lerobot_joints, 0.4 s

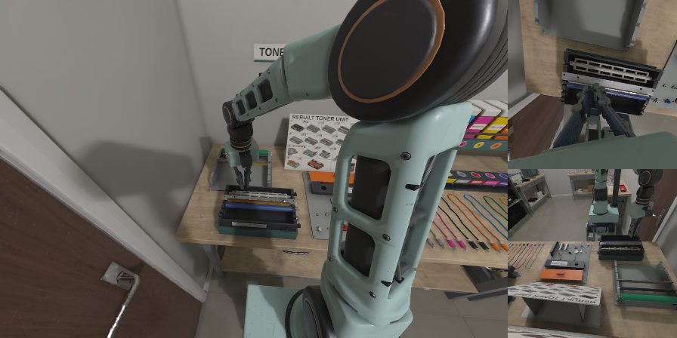R joints -7 18 26 109 -10 55 -169, 411 212 1077, 0 -1 -100, 44 -90 1, 8. Torso joints 422. Base. Camera 1 142 1561, 71 6 -70, 8 -100 0
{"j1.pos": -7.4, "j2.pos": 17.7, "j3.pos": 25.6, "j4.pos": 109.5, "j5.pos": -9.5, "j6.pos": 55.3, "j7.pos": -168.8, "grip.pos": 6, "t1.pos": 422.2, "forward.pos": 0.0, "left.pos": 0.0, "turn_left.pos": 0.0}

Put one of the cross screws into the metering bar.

{"j1.pos": 0.2, "j2.pos": 29.1, "j3.pos": 48.3, "j4.pos": 101.4, "j5.pos": -24.3, "j6.pos": 61.1, "j7.pos": -172.2, "grip.pos": 5, "t1.pos": 422.6, "forward.pos": -0.1, "left.pos": 0.0, "turn_left.pos": 0.0}
